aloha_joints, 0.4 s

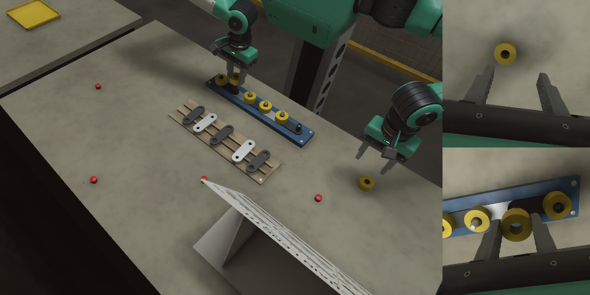R joints 101 23 -108 130 -92 73 -74, 370 -42 80, 1 -1 -100, 0 -100 1, 38. L joints 96 91 -101 130 -93 86 -141, 385 434 95, 0 -1 -100, 0 -100 1, 58. Torso joints 623. Base. Camera 987 446 742, -45 -40 -80, -68 73 2
[1.667, 1.591, -1.756, 2.264, -1.618, 1.497, -2.465, 0.52, 1.765, 0.397, -1.891, 2.267, -1.599, 1.281, -1.296, 0.35, 0.623, 0.000, 0.000, 0.000]

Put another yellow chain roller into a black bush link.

[1.589, 1.609, -1.801, 2.214, -1.694, 1.400, -2.523, 0.52, 1.765, 0.397, -1.891, 2.267, -1.599, 1.281, -1.296, 0.25, 0.623, 0.000, 0.000, 0.000]
